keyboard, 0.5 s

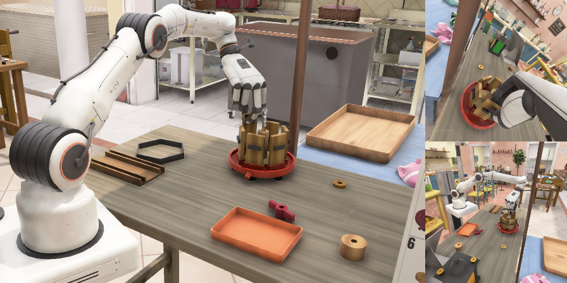R 122 432 1296, 0 100 0, 55 0 -83, 7, tips 21 53 176, 34 81 178, 8 81 178, -15 61 79, -31 60 72. Base. Camera 589, 1 37 93, 100 -2 0

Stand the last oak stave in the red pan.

> f1 x7
